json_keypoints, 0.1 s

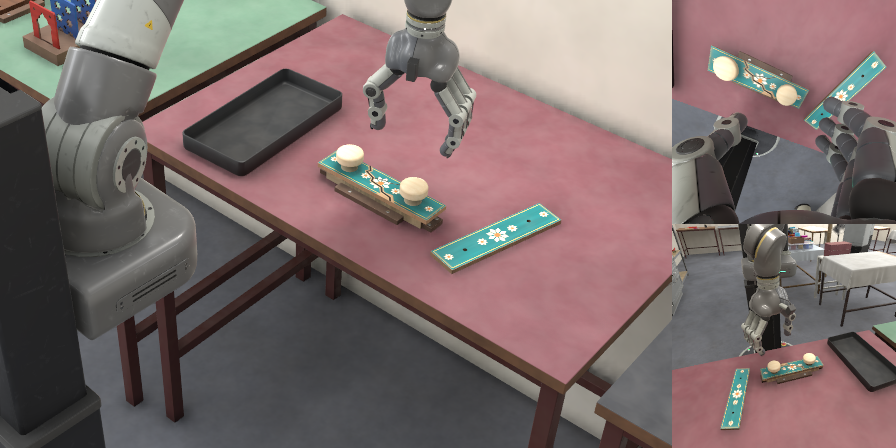R 640 -52 984, 0 0 -100, 40 -91 0, 99, tips 0 -63 176, 30 60 178, 0 60 178, -30 60 178. Base. Camera -555 -960 1988, 58 52 -63, 69 -73 3
{"arm": {"points": [640.5, -52.0, 1103.9, 616.0, 2.8, 984.0, 664.2, -106.5, 983.7], "thumb": [0.0, -62.8, 175.8], "index": [30.3, 60.0, 178.1], "middle": [0.0, 60.0, 178.1], "ring": [-30.3, 60.0, 178.1]}, "base": [0.0, 0.0, 0.000]}

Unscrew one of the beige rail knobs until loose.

{"arm": {"points": [641.8, -46.7, 1089.7, 632.2, 12.8, 969.9, 650.6, -105.8, 969.6], "thumb": [0.0, -63.1, 175.7], "index": [30.3, 60.4, 178.1], "middle": [0.0, 60.4, 178.1], "ring": [-30.3, 60.4, 178.1]}, "base": [0.1, 0.0, -0.001]}
